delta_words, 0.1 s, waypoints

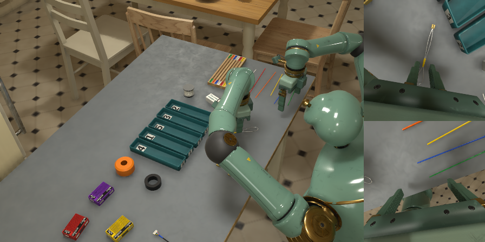R 339 981 1105, 0 100 0, 64 0 77, 110. L 139 1001 994, 0 100 0, -19 0 98, 24. Camera 1032, -4 70 72, 100 6 0

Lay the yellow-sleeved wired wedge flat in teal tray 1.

R down 1 tipaway 0 L left 1 down 20 near 1 tipaway 0
